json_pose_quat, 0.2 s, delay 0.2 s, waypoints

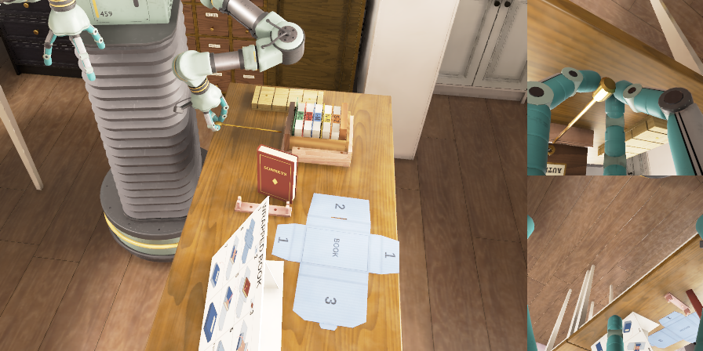R 378 -60 348, 0 0 -100, 0 100 0, 142, tips 0 -82 147, 71 41 147, -71 41 147. L 288 274 58, -14 27 -95, -65 -75 -12, 8, tips 0 6 145, 21 -11 146, -4 -3 145. Base. Camera 1534 363 1098, -69 3 -72, 4 100 0
{"right": {"position": [0.378, -0.060, 0.348], "rotation": [0.001, 0.000, -1.000, 0.001], "gripper": 0.142, "thumb": [0.000, -0.082, 0.147], "index": [0.071, 0.041, 0.147], "middle": [-0.071, 0.041, 0.147]}, "left": {"position": [0.288, 0.274, 0.058], "rotation": [0.106, -0.929, 0.334, 0.116], "gripper": 0.008, "thumb": [0.000, 0.006, 0.145], "index": [0.021, -0.011, 0.146], "middle": [-0.004, -0.003, 0.145]}, "base": [0.000, 0.000, 0.000]}

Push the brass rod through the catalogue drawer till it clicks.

{"right": {"rotation": [0.001, 0.000, -1.000, 0.000]}, "left": {"position": [0.288, 0.274, 0.056], "rotation": [0.127, -0.928, 0.331, 0.118], "gripper": 0.013, "thumb": [0.000, -0.013, 0.132], "index": [-0.007, 0.004, 0.129], "middle": [0.020, 0.011, 0.124]}, "base": [-0.001, 0.000, 0.000]}
